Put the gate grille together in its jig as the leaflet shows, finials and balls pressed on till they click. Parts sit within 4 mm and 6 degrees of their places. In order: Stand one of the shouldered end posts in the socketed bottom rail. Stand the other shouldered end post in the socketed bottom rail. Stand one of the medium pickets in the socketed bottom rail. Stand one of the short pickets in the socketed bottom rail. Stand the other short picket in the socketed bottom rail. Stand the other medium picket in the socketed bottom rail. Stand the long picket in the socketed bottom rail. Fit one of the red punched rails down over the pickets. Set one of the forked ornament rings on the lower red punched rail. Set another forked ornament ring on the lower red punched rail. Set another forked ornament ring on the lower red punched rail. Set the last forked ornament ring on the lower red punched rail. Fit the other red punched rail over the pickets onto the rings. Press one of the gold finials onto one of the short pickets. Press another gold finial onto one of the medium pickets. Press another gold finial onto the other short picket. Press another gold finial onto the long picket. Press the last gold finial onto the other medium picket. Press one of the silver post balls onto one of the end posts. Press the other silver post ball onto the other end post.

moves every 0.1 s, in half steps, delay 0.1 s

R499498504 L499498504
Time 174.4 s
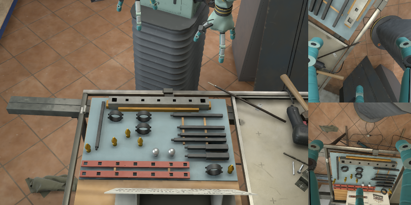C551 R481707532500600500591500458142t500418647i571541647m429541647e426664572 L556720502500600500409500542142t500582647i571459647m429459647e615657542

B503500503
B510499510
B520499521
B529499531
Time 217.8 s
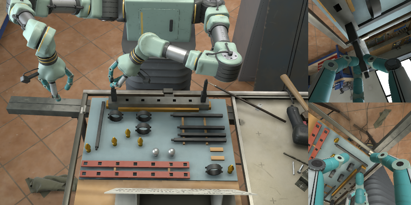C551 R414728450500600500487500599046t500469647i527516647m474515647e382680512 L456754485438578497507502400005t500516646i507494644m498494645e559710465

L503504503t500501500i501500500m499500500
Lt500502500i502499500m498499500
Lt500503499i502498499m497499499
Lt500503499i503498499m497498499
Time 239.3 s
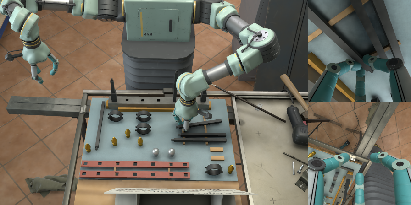C551 R394735478500600500514500599046t500469647i527516647m474515647e364694539 L529783455500600500498500400006t500516644i498494641m489496645e591694474

L527422501t499477487i490521487
L534414502500500503500t499477486i482517481
L544412503499500504500t499477486
L555412503500500506500t499476486
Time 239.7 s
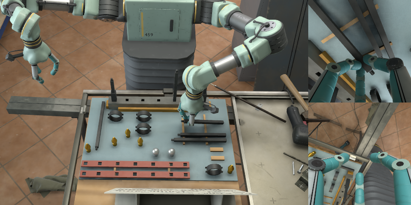C551 R394735478500600500514500599046t500469647i527516647m474515647e363695539 L533772455498600500498500400006t500516645i498494641m489496645e597686480

L565418501500500511500t499477486
L569428502501500520500t499477486
L569440499501500531500t499477486
L567450502501500540500t499477486
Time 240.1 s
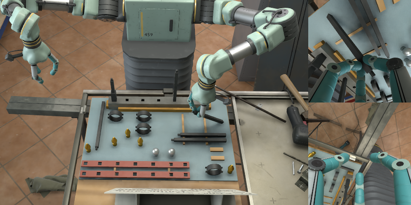C551 R394735478500600500514500599046t500469647i527516647m474515647e363695539 L543759455491600500499500400006t500516645i497495640m489497645e611684490

L565454501501500545500t499477486
L564454502500500547500t499477486
L565450501500500550500t499477486
L565446501500500550500t499477486
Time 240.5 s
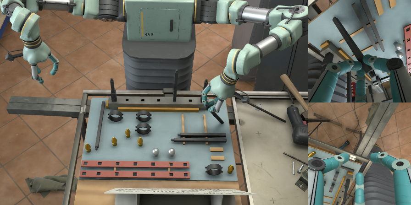C551 R394735478500600500514500599046t500469647i527516647m474515647e363695539 L552752455467594500498500400006t500516645i497495640m489497645e627692502

L565440501500500550500t499477486
L564436502500500550500t499477486
L562430501500500550500t499477486
L561430502501500548500t499477486
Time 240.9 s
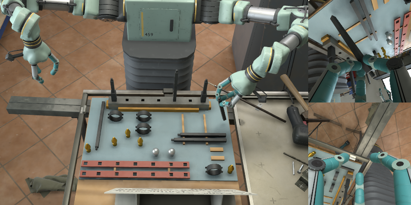C551 R394735478500600500514500599046t500469647i527516647m474515647e363695539 L562742455442582501498500400006t500516644i497495640m489497645e637700514

L554436501501500542500t499477486
L544448503501500534500t499477486
L528464502501500523500t499477486
Lt499477486
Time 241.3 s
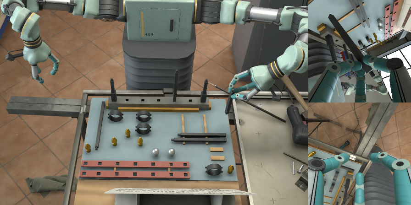C551 R395735478500600500514500599046t500469647i527516647m474515647e363695539 L570733455425566501498500400006t500516644i497495640m489497645e640704519

Lt499477486
Lt499477486
Lt499477486
Lt499477486
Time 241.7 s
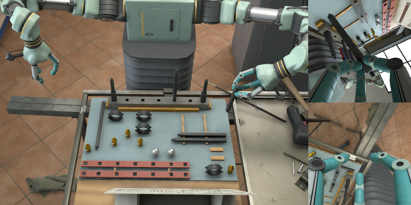C551 R394735478500600500514500599046t500469647i527516647m474515647e363695539 L571731454423564501498500400006t500516644i497495640m489497645e640705520

Lt499477486
Lt499477486
L497496503t499477486
Lt499477486
Lt499477486
Lt499477486
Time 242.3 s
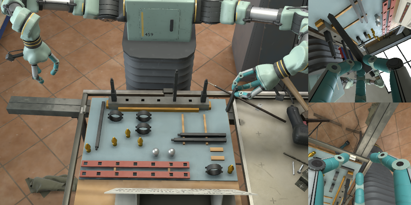C551 R394735478500600500514500599046t500469647i527516647m474515647e363695539 L570731454423564501498500400006t500516644i497495640m489497645e640705519

Lt499477486
L500498503t499477486
Lt499477486
L497498506499504499500t499477486
L492496509497512497500t499477486
L485496513494524495500t499477486e484478474
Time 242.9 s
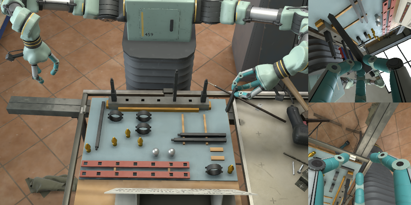C551 R394735478500600500514500599046t500469647i527516647m474515647e363695539 L570731455423564503496500400006t500516644i497495640m489497645e640704519

L476496516491534492500t499477486
L469496521488542489500t499477486
L467496524487546488500t499477486
L467498524490548488500t499477486
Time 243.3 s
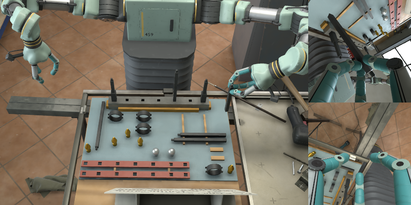C551 R394735478500600500514500599046t500469647i527516647m474515647e363695539 L566731458429569514476495403006t500516644i497495640m489497645e637700514

L467498524490550488500t499477486
L467498524491550492500t499477486
L467496524493550493500t499477486
L467496524493550496500t499477486
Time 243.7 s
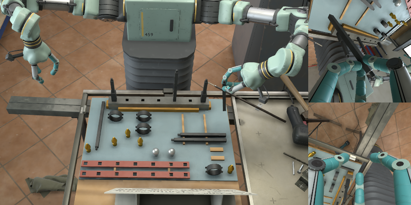C551 R394735478500600500514500599046t500469647i527516647m474515647e363695539 L561732462438573529450492414006t500516644i497495640m489497645e631696506

L467496524494552497500t499477486
L465498525494552497500t499477486
L465498525497552497500t499477486
L465498525497552497500t499477486
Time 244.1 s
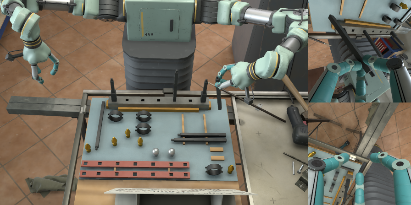C551 R394735478500600500514500599046t500469647i527516647m474515647e363695539 L556732465450575543428491432006t500516644i497495640m489497645e625693499

L467498524497550500500t499477486e448478453
L467500524500550503500t499477486e446478455
L467500524502550504500t499477486
L468498525504552504500t499477486
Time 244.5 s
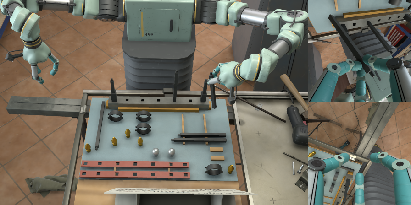C551 R394735478500600500514500599046t500469647i527516647m474515647e363695539 L551732469464575555411490455006t500516644i497495640m489497645e617690492

L468498525506552505500t499477486
L467500526506550505500t499477486
L465500525507550507500t499477486
L465500525509550508500t499477486
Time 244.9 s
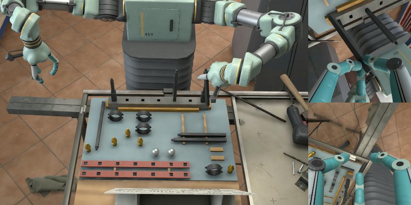C551 R394735478500600500514500599046t500469647i527516647m474515647e363695539 L546732473479573565403489481006t500516644i497495640m489497645e608688486

L467500524510550510500t499477486
L468500525513548512500t499477486
L468500525513548512500t499477486
L468500525516546512500t499477486
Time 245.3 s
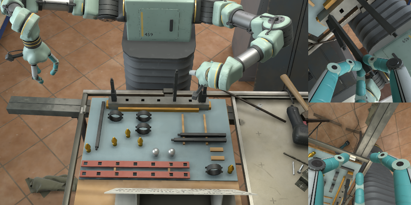C551 R394735478500600500514500599046t500469647i527516647m474515647e363695539 L541733477494567574402483507006t500516644i497495640m489497645e598687480

L468502525514544511500t499477486
L474510522513538510500t499477486
L481520518510530507500t499477486
L490528513506518505500t499477486
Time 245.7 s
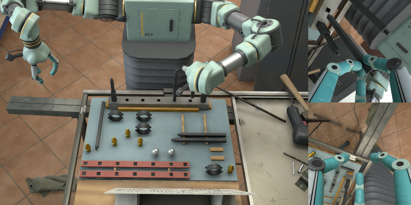C551 R394735478500600500514500599046t500469647i527516647m474515647e363695539 L536734480507562578407477527006t500516644i497495640m489497645e589687476

L496530510503510503500t499477486
L500524506t499477486
L502514504t499477486
Lt499477486
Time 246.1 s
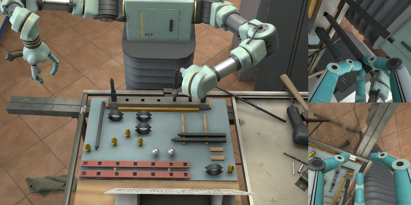C551 R394735478500600500514500599046t500469647i527516647m474515647e363694539 L536739481510560579408475531006t500516644i497495640m488497645e587690474

Lt499477486
Lt499477486
Lt499477486
Lt499477486
Lt499477486
Lt499477486
L506496503t499477486
Lt499477486
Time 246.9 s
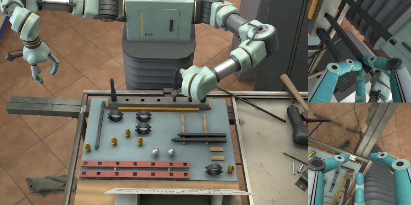C551 R394735478500600500514500599046t500469647i527516647m474515647e363695539 L536739481510561579408475531006t500516644i497495640m488497645e587690474

Lt499477486
Lt499477486
Lt499477486
Lt499477486
L502498504t499477486
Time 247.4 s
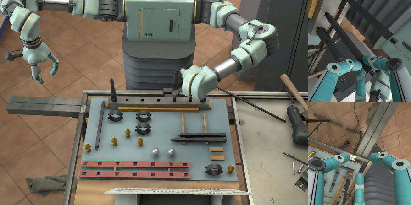C551 R394735478500600500514500599046t500469647i527516647m474515647e363695539 L536739481510561579408475531006t500516644i497495640m488497645e588690474

L502500504500504500500t499477486
L503502503500506500500t499477486
L501506501500508500500t499477486
L501506501500508500500t499477486
L501510501t499477486
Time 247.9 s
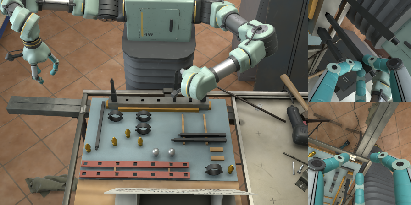C551 R394735478500600500514500599046t500469647i527516647m474515647e363694539 L536740481513561578409475534006t500516644i497495640m488497645e586690474

L503510503500504500500t499477486
L503512503t499477486
L502510504t499477486
L502506504t499477486
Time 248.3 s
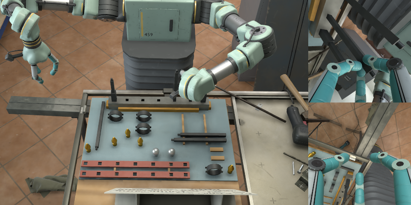C551 R394735478500600500514500599046t500469647i527516647m474515647e363694539 L536742481515560578410476536006t500516644i497495640m488497645e585691473

Lt499477486
Lt499477486
Lt499477486
Lt499477486
Lt499477486
L503500503t499477486
L503504503t499477486
L500512503t499477486
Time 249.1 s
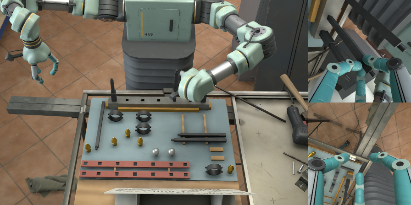C551 R394735478500600500514500599046t500469647i527516647m474515647e363694539 L536743481515561578410475536006t500516644i497495640m488497645e585692473

L500518503t499477486
L500524503501500499500t499477486
L500526503t499477486e487510493
L500524503t499477486e490512493
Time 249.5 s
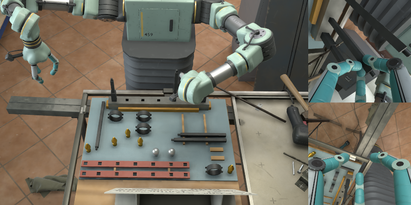C551 R394735478500600500514500599046t500469647i527516647m474515647e363695539 L536746481515560578410476536006t500516644i497495640m488497645e585694472

L500522503t499477486e491510495
L502516504t500488494i491509492m517508490
Lt500501500i499500500m501500500
L503502503t500502500i501499500m499499500
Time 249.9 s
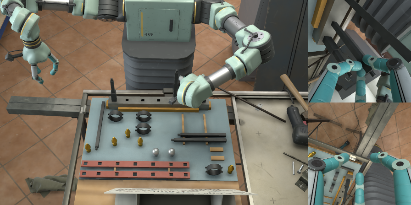C551 R394735478500600500514500599046t500469647i527516647m474515647e363695539 L536750481515560579410476536007t500516644i497494640m488496646e585696471

Lt500503500i503499500m498499499
Lt500503500i504498500m498499499
Lt500509501i514494503m492495500
Lt500510501i518494504m492493500
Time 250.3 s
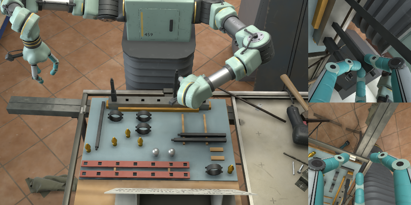C551 R394735478500600500514500599046t500469647i527516647m474515647e363695539 L536750481515560579410476536012t500520645i500493640m485495646e585696471

Lt500506501i518495505m493493501
Lt500501501i513497504
Li508498503
L503498503i505499501
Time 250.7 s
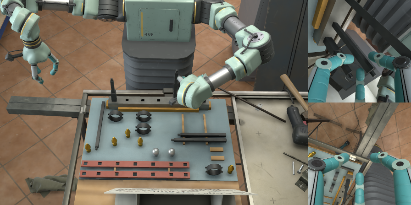C551 R394735478500600500514500599046t500469647i527516647m474515647e363695539 L536750481515560579410476536034t500527646i519487646m477488646e585696471

L506498503m500499500
hold
hold
hold
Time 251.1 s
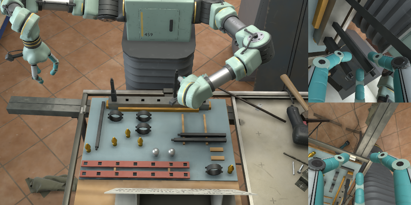C551 R394735478500600500514500599046t500469647i527516647m474515647e363695539 L536750480515560579410476536036t500526647i523487646m477487647e585696471

hold
L503486503
L503470503
L503446500
L500432497t500496500i497502500m504502500
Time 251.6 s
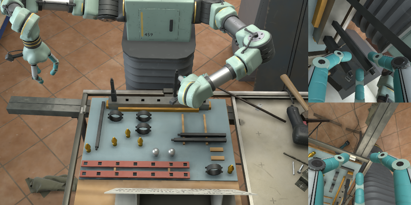C551 R394735478500600500514500599046t500469647i527516647m474515647e363695539 L536747480515560579410476536036t500526647i523487646m477487647e585693472

L497442483t500496499i496503499m505503499
L493470469499500499500t500488495i485509493m515509493
L492510454497496497500t500497499i497502499m503502499
L491540448493492493500t500491497i489506495m511506495
